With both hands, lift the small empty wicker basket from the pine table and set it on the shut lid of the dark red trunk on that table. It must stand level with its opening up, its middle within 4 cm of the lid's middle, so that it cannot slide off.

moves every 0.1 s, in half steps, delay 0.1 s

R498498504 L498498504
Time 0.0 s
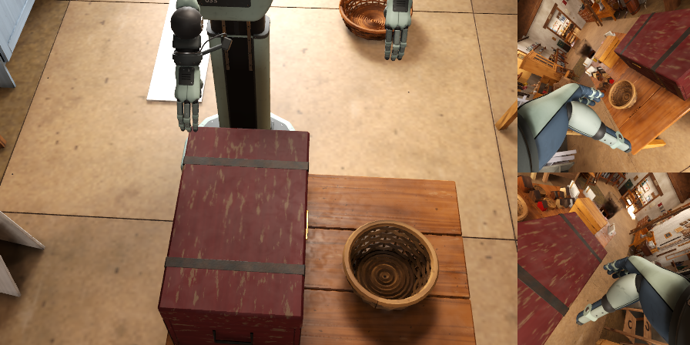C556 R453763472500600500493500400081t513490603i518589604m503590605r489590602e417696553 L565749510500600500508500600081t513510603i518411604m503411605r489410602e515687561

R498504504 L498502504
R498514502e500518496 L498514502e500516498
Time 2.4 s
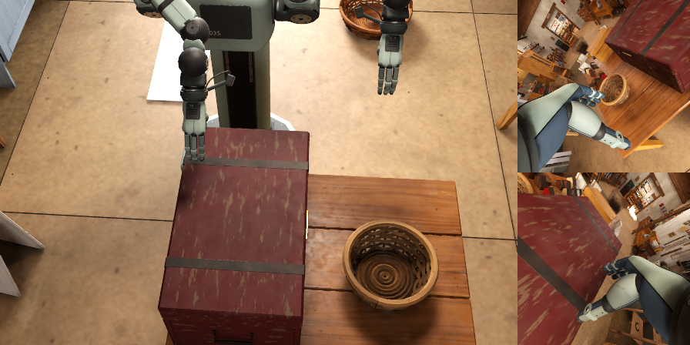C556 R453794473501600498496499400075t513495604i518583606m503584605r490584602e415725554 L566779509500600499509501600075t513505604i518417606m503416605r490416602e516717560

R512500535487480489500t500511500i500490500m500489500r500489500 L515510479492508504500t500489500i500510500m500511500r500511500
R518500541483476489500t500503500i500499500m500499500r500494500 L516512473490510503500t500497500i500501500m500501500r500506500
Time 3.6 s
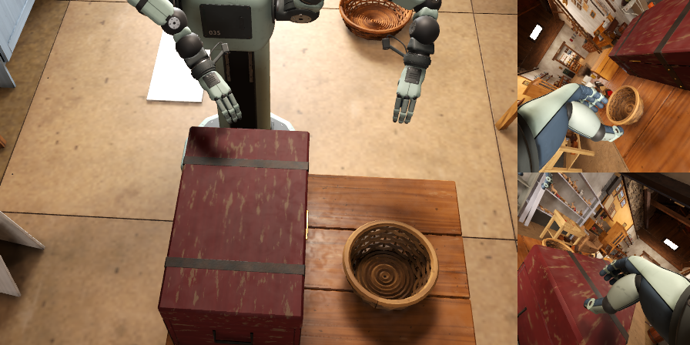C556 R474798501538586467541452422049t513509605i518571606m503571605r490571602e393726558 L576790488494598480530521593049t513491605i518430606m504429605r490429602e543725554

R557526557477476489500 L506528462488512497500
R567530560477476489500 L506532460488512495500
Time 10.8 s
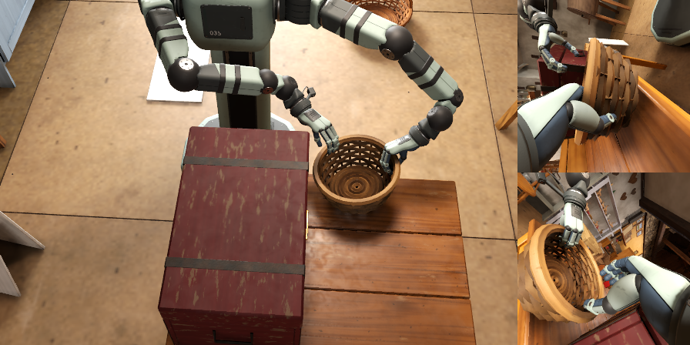C556 R535842504527586456561449439050t513508605i518571606m503571605r490571602e437792528 L582859493488588454599510494001t515469603i517454605m503456604r489458602e579785547

hold
Li499522488r500501500
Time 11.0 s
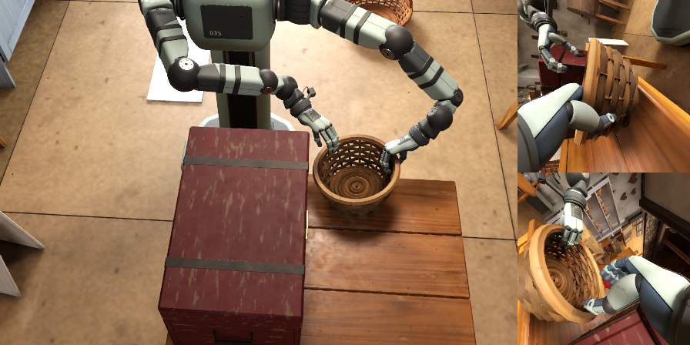C556 R535842504527586456561449439050t513508605i518571606m503571605r490571602e437792528 L582859493488588454599510494001t515469603i517454605m503456604r489458602e579784547

hold
hold
R492506506500498502500
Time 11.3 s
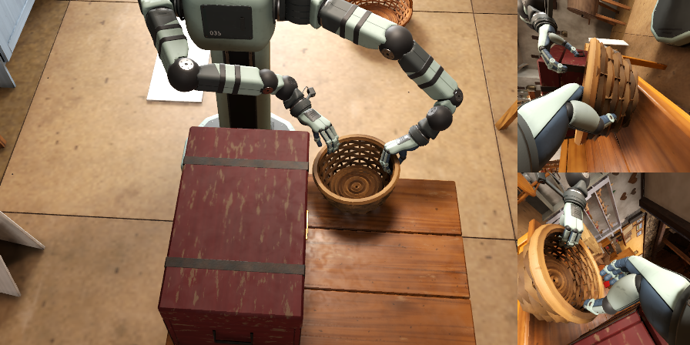C556 R535842504527586456561449439050t513508605i518571606m503571605r490571602e437792528 L582859493488588454599510494001t515469603i517454605m503456604r489457602e579784547

R485518509500496502500
R479536513498490502500
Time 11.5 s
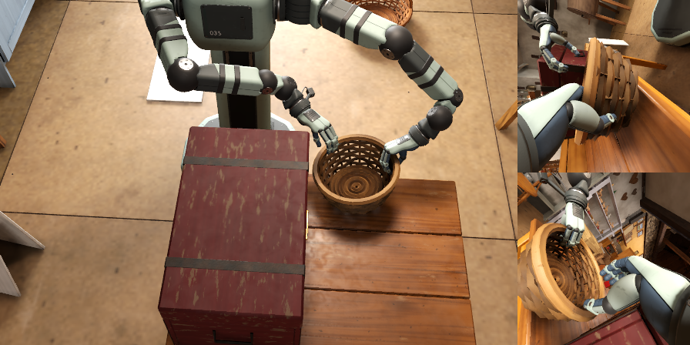C556 R534844504527586457562450440050t513508605i518571606m503571605r490571602e436792528 L582859493488588454599510494001t515469603i517454605m503456604r489457602e579784547

R479550513498486502500
R490558505498484502500e500502500
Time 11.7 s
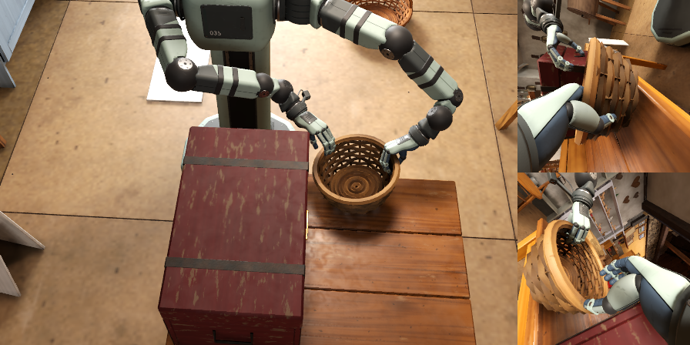C556 R532849506529586457566450444050t513508605i518571606m503571605r490571602e435791528 L582859493488588454599510494001t515469603i517454605m503456604r489457602e579784547

R502558500498482502500t500502500i500499500m500498500r500498500e504528504
R510550497498486502500t500505500i500495500m500495500r500495500e502538506
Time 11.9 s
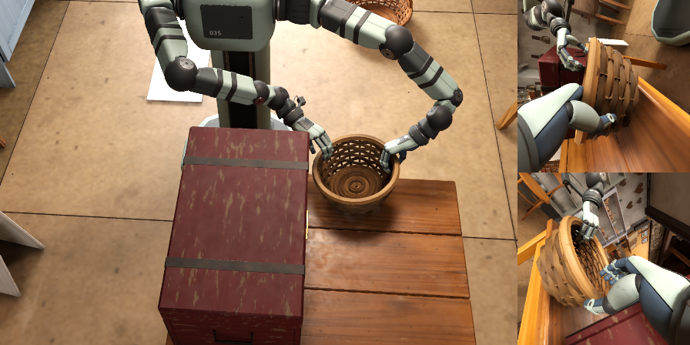C556 R532855505531586459570450448049t513509605i518571606m503570605r490571602e435793528 L582859493488588454599510494001t515469603i517454605m503456604r489457602e579784547

R510538497498490502500t500509500i500492500m500492500r500492500e506544508
R508524498t500511500i500490500m500490500r500490500e504534508
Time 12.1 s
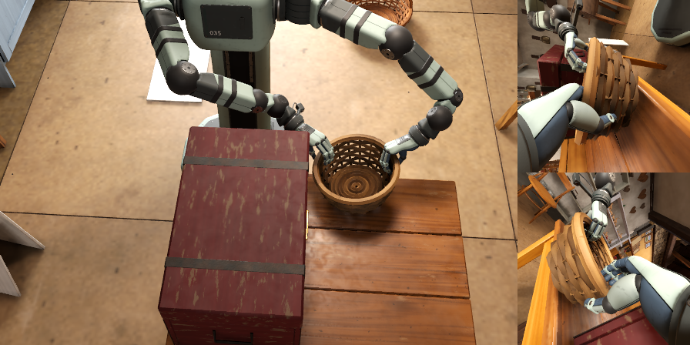C556 R534860505532586459572450451041t513513605i518566606m503566605r490566602e436797529 L582859493488588454599510494001t515469603i517454605m503456604r489457602e579784547

R504514500500496500500t500511500i500489500m500489500r500489500e504520504
R502506502i500491500e502510502 Lt498475487i499523487r500501500
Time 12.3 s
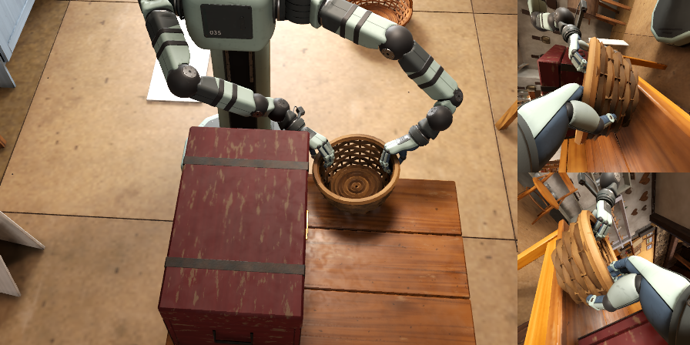C556 R535862505532586459573450452028t513519605i518560606m503559605r490560602e436800529 L582859493488588454599510494001t515469603i517454605m503456604r489457602e579784547

Rt500507498i500495499m500497499r500494500e502506502
Rt500499500i500498500m500499500r500499500
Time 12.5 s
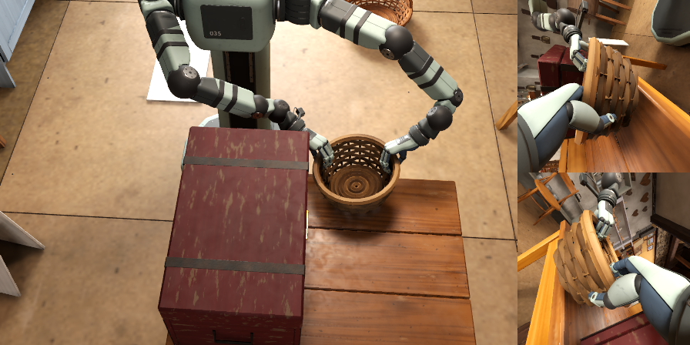C556 R535862504532586460573450453019t513524604i518555605m503556605r490556602e436800529 L582859493488588454599510494001t514469603i517454605m503456604r489457603e579784547

Rt500501500i500497500m500497500r500498500
R498498502t500506499i500495499m500498500r500498500 L496496504
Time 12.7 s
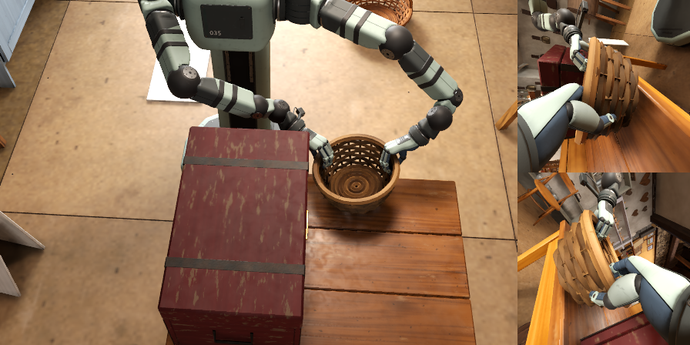C556 R535862504532586460573450453019t513523604i518554605m503555605r490555602e436800529 L582859493488588454599510494001t514469603i517454605m503456604r489457603e579784547

Rt502519494i500489496m500494498
Rt500499500i500498500m500498500r500498500
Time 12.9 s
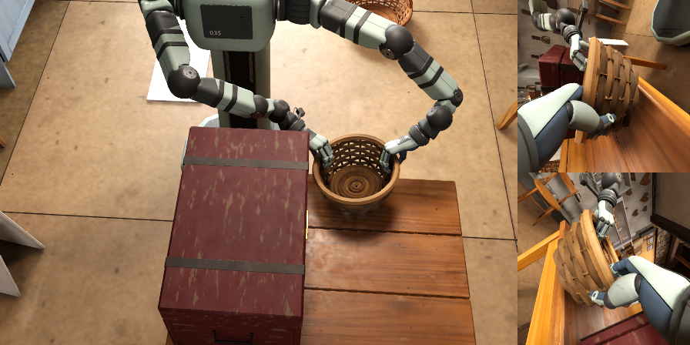C556 R535862504532586460573451453011t513527603i518549604m504553605r490553602e436800529 L582859493488588454599510494002t514469603i517455605m503456604r489457603e579784547

Rt500496501i500499501m500496500r500495500 Lt498475488
Rm500497501r500495500
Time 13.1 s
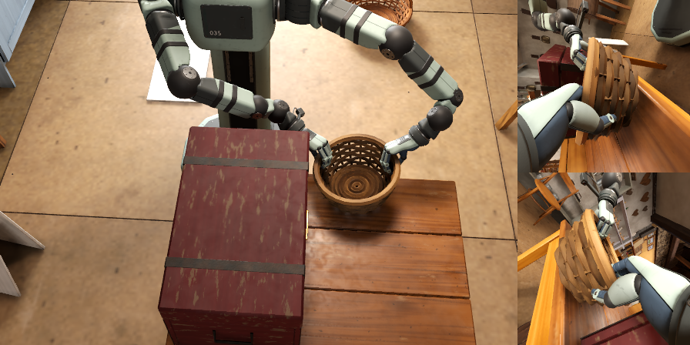C556 R535862504532586460573450453012t513526604i518549605m503551605r490552602e436800529 L582859493488588455599510494002t514469603i517455605m503456604r489457603e579784547

Ri500497501m500496501r500494500
Ri500496500m500496500r500494500
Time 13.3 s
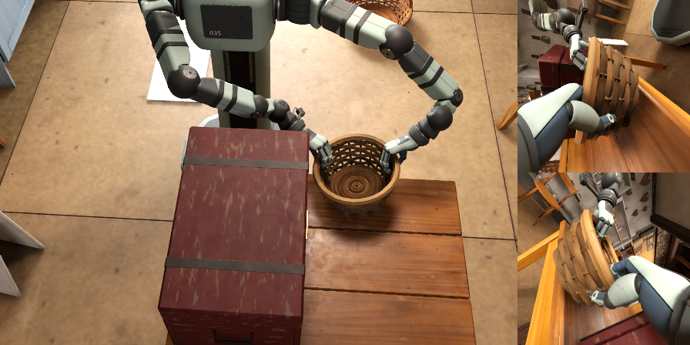C556 R535862504532586460573450453012t513524604i518548605m504549605r490549603e436800529 L582859493488588454599510494002t514470603i517455605m503456604r489457603e579784547

Ri500495500m500495500r500499500
Ri500495500m500494500
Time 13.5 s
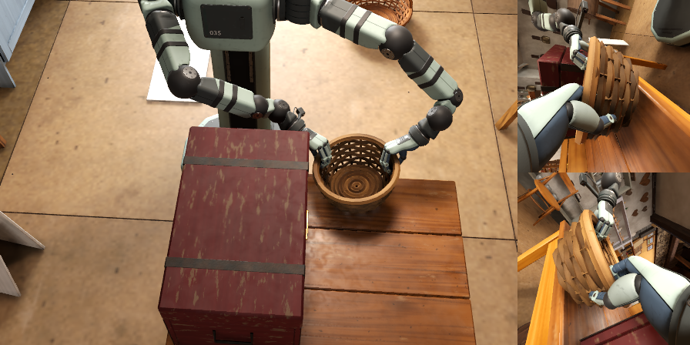C556 R535862504532586460573450453009t513524604i518545605m504546605r489547603e436800529 L582859493488588454599510494002t514470603i517455605m503456604r489457603e579784547

Rt501510498i500496498m500498499r500497499
Rt502520494i499491495m500496497r500496498
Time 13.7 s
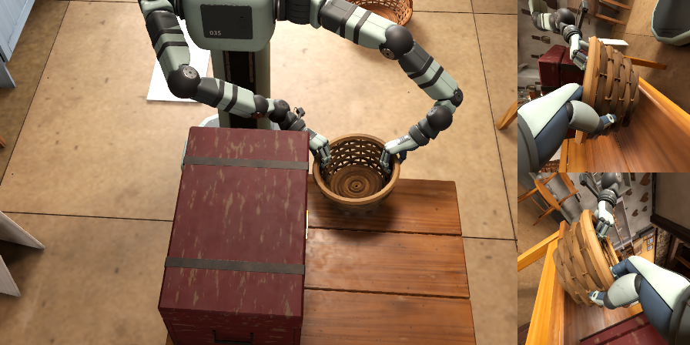C556 R535862504532586460573450453006t513525604i518542605m503544606r489548603e436800529 L582859493488588454599510494002t514469603i517455605m503456604r489457603e579784547

Rt502523492i499490495m500495496r501495498
R498494502t503523491i499490495m500493496r501494498 L496492504
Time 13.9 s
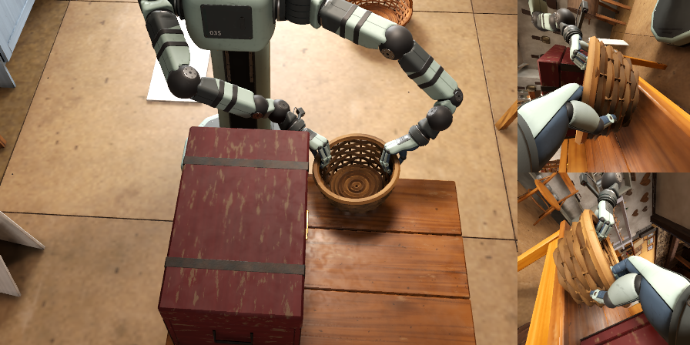C556 R535862504532586460573451453004t512527604i517542604m503545605r489547603e436800529 L582859493488588454599510494002t514470603i517455605m503456604r489457603e579784547

R498484502t503525489i499488494m501492496r501494497 L496484504t498474487m500503499r500500501
R498468500500500502500t504527487i499486492m501491495 L496472504500502502500
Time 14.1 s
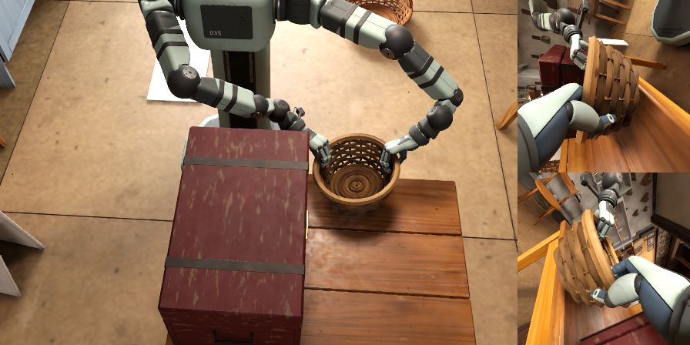C556 R535861505532586460573451453003t512527604i517542604m503545605r489547603e436799529 L582858493488588455599510494002t514469603i517455605m503456604r489457603e579783546

R498446500502502504500i499487493r501493497 L496454504502502506500e513478525
R500424500504502508500t504527487r501494498 L498440504502500508500t499476488r501506497e520472533
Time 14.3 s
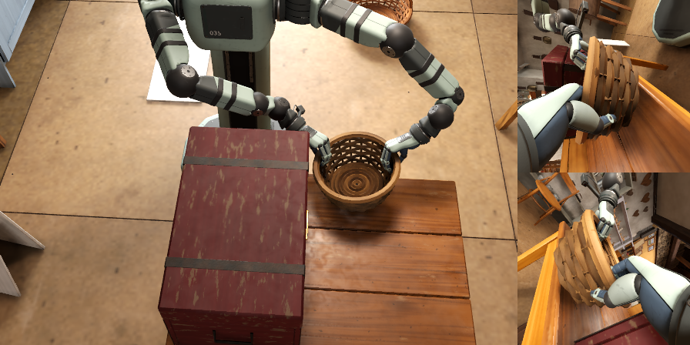C556 R535856504531587460574452453003t512528604i517542604m503544605r490547602e435797528 L582854493486588455599512494002t514469603i517455605m503455605r489457604e580781549

R502410498503502512500 L498432502503500512500e524482543
R502402496503500514500 L498430498503502514500r501504498e525498548
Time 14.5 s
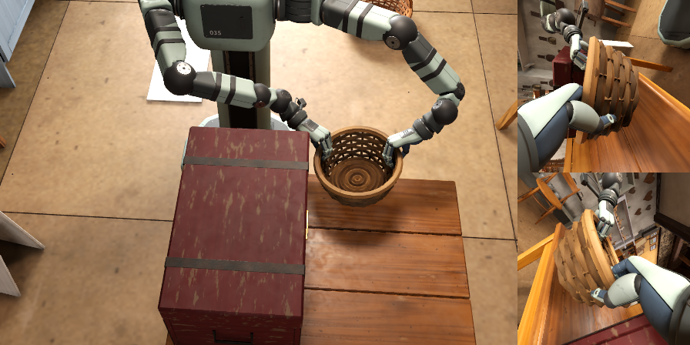C556 R535847504526588461576456452003t512528604i517542604m503544605r490547603e434793527 L582847493483588457598517494002t514470603i517455605m503456605r489458603e583778553

R504400492505500512500 L500426494503502514500e522504541
R505408490505502510500 L500430492503502512500
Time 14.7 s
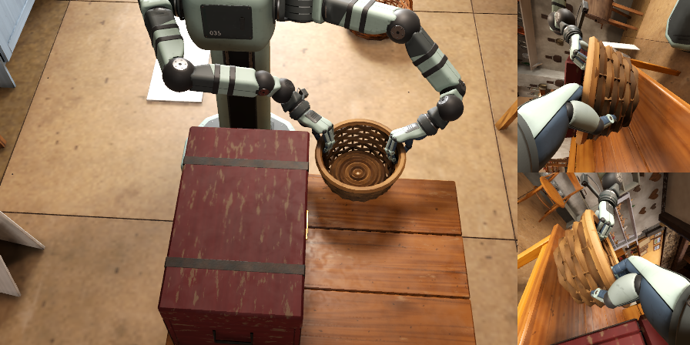C556 R535837503522590463578461452003t512528604i517542604m503544605r490547603e435789527 L582840492478588458597522494002t514470603i517455605m503456605r489458603e585778557

R503430490502502506500 L498442494
R500456494500500504500 L496460498500500502500
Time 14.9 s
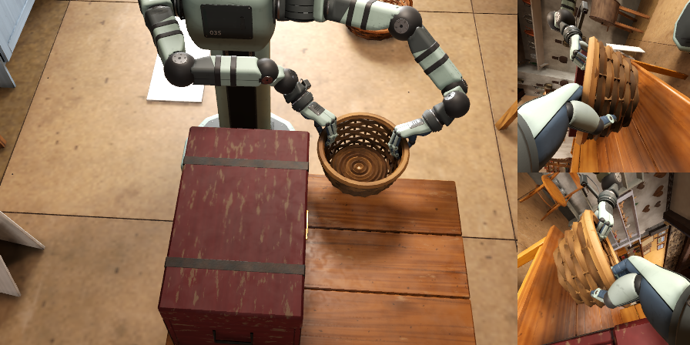C556 R536829502519591464579464451003t512528604i517542604m503544605r490547603e436785528 L583833491475588459597525494002t514470603i517455605m503456605r489458603e586778559

R498478498 L496480502
Lt499475488r500502499
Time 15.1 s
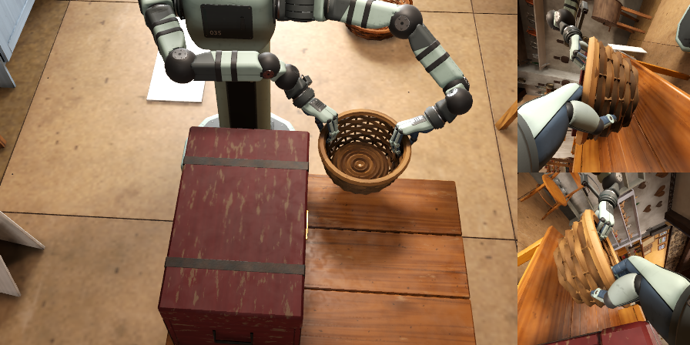C556 R536827501519592464580465451003t512528604i517542604m503544605r490547603e437783528 L583831490475588459597525495002t514470603i517455605m503456605r489458603e586777559

hold
hold
Li499523487r501501500
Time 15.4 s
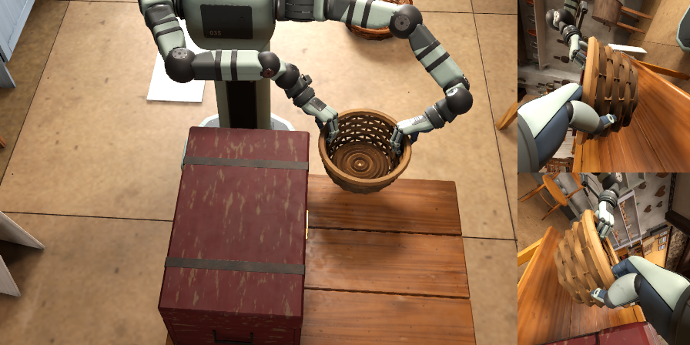C556 R536827501519591464580465451003t512528604i517542604m503544605r490547603e437783528 L583831490475588459597525495002t514470603i517455605m503456605r489458603e586777559

Rm501492496r500493497 L494496504
R498486498 L494486502
R498472494e504498502 L496470498
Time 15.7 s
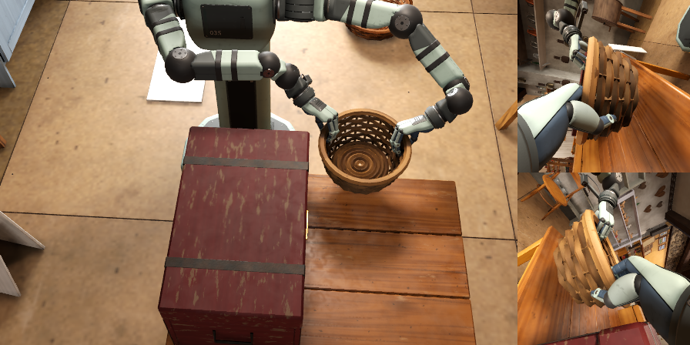C556 R536827501519592464580465451003t512528604i517542604m502544605r489547603e437782528 L583831490475588459597525495002t514470603i517455605m503456605r489458603e586777559

R499444484 L495442488
R495418474 L493418478
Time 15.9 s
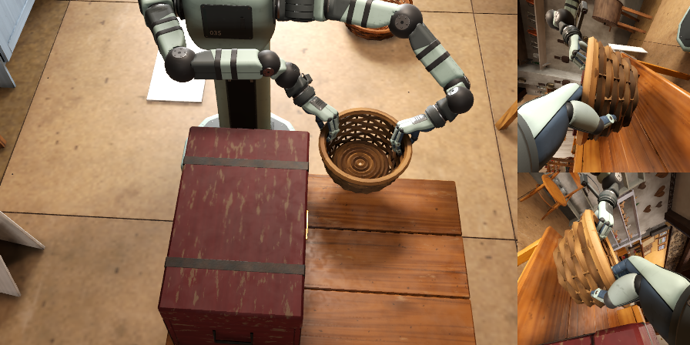C556 R536823500519592464580465451003t512528604i517542604m502544605r489547603e437781528 L583827489475588459597525495002t514470603i517455605m503456605r490458603e586776559

R488404465 L486404467t499474487r499500500
R480404459 L480402463500498500500
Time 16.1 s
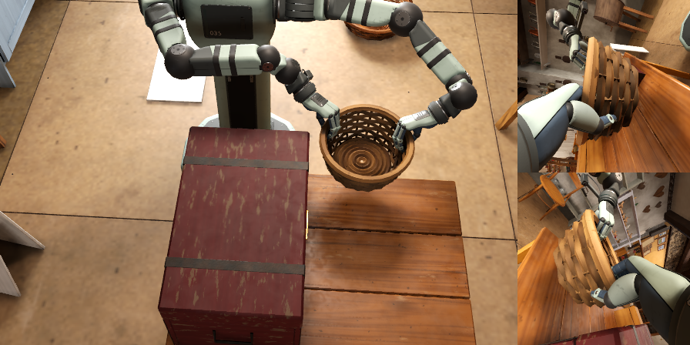C556 R536814497519591464580465451003t512528604i517541604m502544605r489547603e437775528 L582818486475588459597525495002t514470603i517455605m503456605r490458603e585773558

R473412452500500498500e490460503 L470410458
R463416446e488466501 L463416454m501504498r500499500
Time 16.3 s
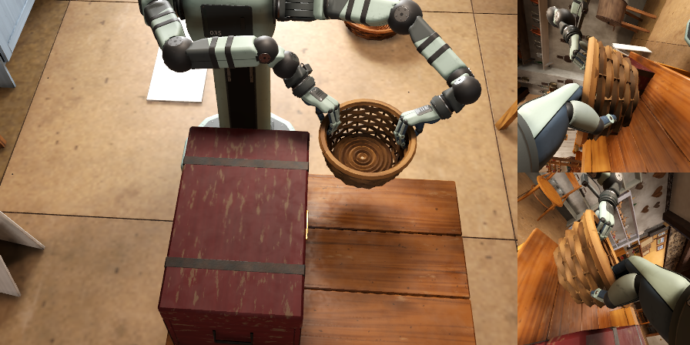C556 R534804492519591464580465451003t512528604i517541604m502544605r489547603e435770529 L580808481475588459597525496002t514470603i517455605m503456605r489457604e583770556

R453428443500498500500 L453428449498498500500
R445436441 L445438447i499522487m500502499r501505498
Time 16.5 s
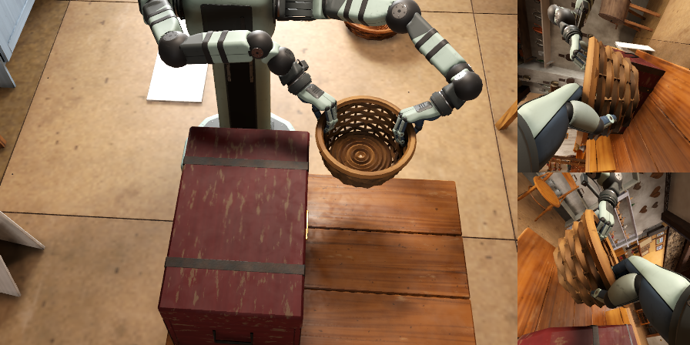C556 R529796486519592465580464452003t512528604i517541604m502544605r489547603e433767529 L576800476475588459597525496002t514470603i517455605m503456605r489457604e580767553

R435446440i499488494r502492496 L433446446498498500500r501506497
R427456442500498498500 L427456448r501504498
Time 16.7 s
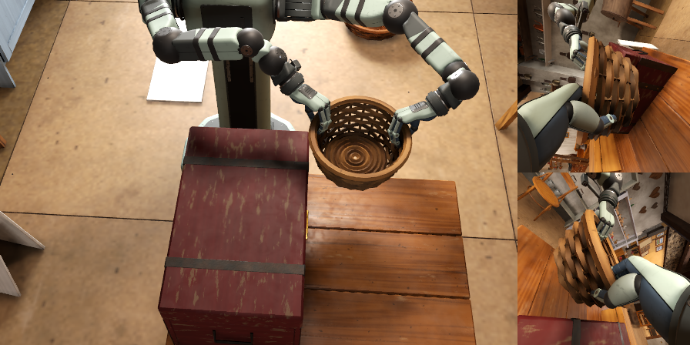C556 R524789479519592465581465453003t512528604i517541604m502544605r489547603e429764529 L570794469476588459597525497002t514470603i517455605m503456605r489458603e577764549

R419466443 L419468449498498500500m500503499r501501499
R415476443500498500500 L415478451
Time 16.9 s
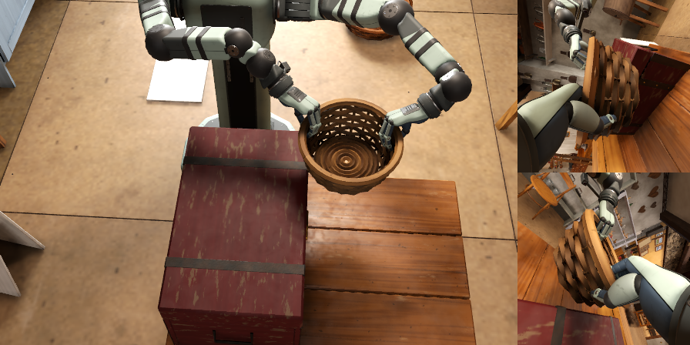C556 R516785473520592465581464454002t512528604i520541604m502544605r490547602e423762528 L563789463476588459597525498002t514470603i517455605m503456605r489459603e573761545

R413486447e454506495 L413486453498498500500
R409492451500498500500e452512493 L408492457498498500500r501503499
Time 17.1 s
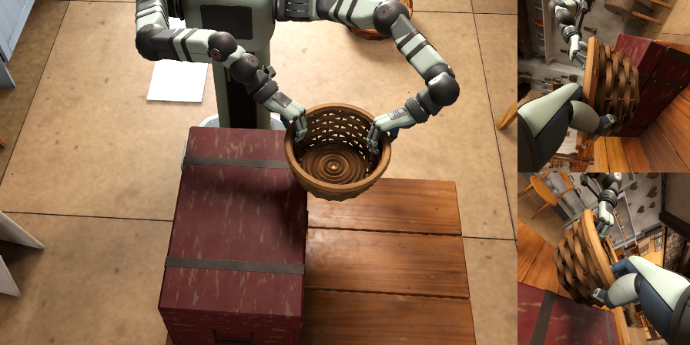C556 R507783466520592465582465454002t512527604i521541604m502544605r490547602e418762528 L554787458476588458597525498002t514470603i517455605m503456605r489458603e569759541

R406500457 L406500461
R406502459 L406504463498498500500
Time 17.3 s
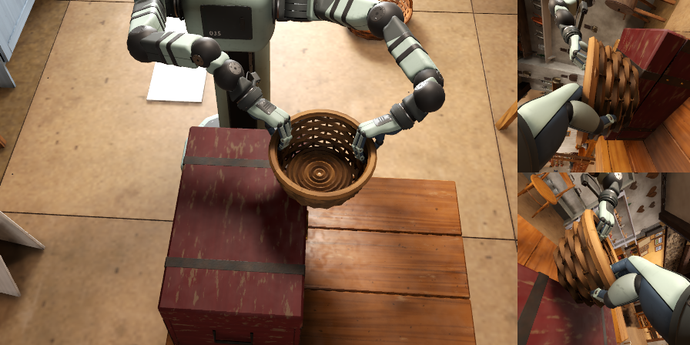C556 R497783461521592466582465455002t513528604i521541604m502544605r490547602e412763527 L544787453477588458597525499002t514470603i517455605m503456605r490458603e565757538

R404506462498498500500 L404510466
R404510466 L404512470500498502500
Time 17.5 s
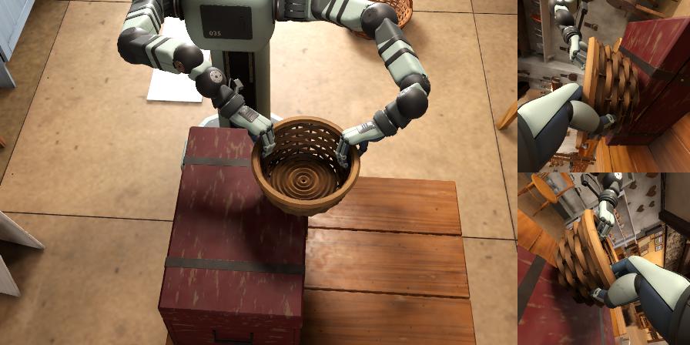C556 R487784456521592466582465456002t513528604i521541604m502544605r490547602e406764527 L534788448477588458597525500002t514470603i517455605m503456605r490458603e560756535

R406514471 L405514475500498502500t500474487m501503498r500502499
R409514475500500498500e462518500 L409514479498498500500
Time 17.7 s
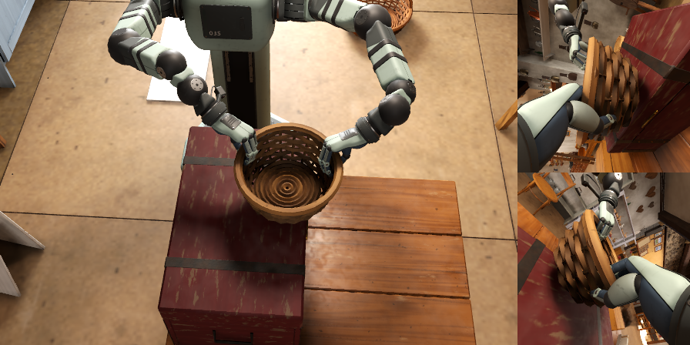C556 R477785452521591465583465457002t513528604i521541604m502544605r490547602e400765528 L524789445477588458597526501002t514470603i517455605m503456605r490458603e555755532

R417514481 L417516485498498500500
R425514486500500500500 L424516490
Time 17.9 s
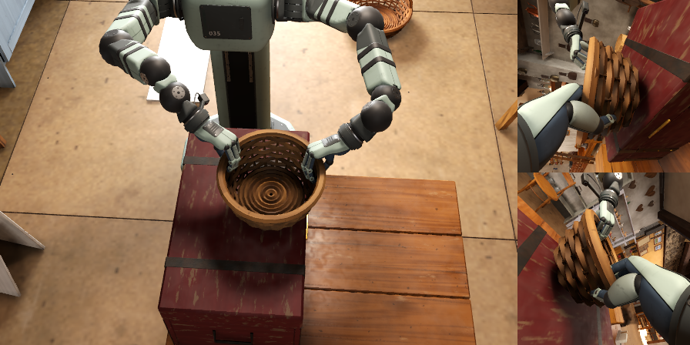C556 R467787449522591466583464457002t513528604i521541604m502544605r490547602e395767528 L514791442478588458597525502002t514470603i517455605m504456605r489458603e551753531

R438516492 L438520494r500501500
R450520497 L450522499
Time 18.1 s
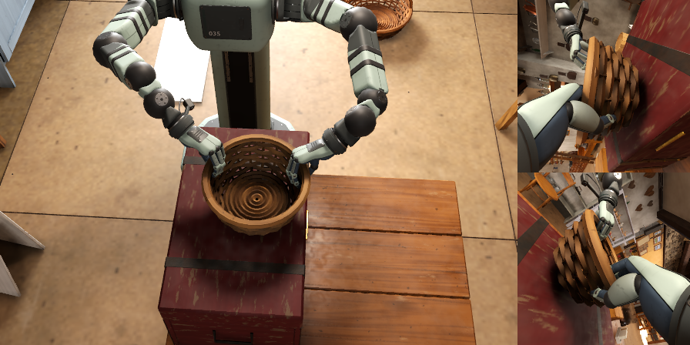C556 R460789448522591466583464457002t513527604i521541604m502544605r490547602e392768529 L507793441478588458597525502002t514470603i517455605m504456605r489458603e547753529

R464524500t505528487i495488493 L464524502
R476524503 L476524503r499500500
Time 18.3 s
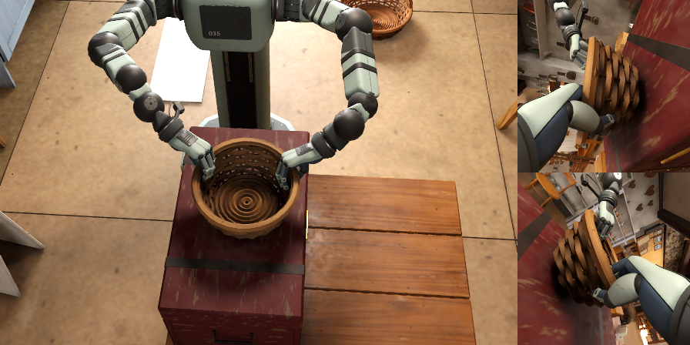C556 R455791447521591466583464457002t513527604i521541604m502544605r490547602e389770529 L502796440478588458597525502002t514470603i517455605m504456605r489458603e545753528

R490518503 L488520503
R496510504 L496512506
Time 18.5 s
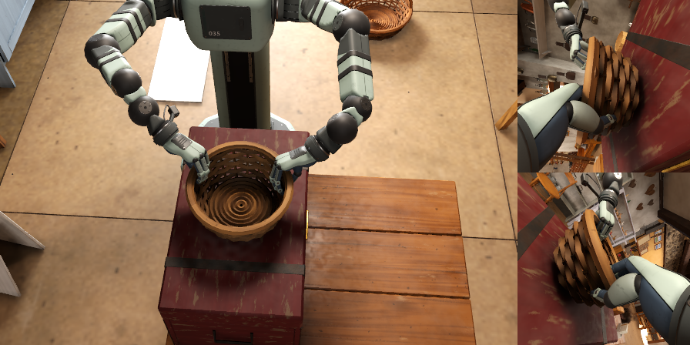C556 R453794447521591466583465457003t513528604i519541604m502544605r490547602e387771530 L500798440478588458597525502002t514470603i517455605m504456605r489457604e545754528

R500504504 L500504506r500499500
hold
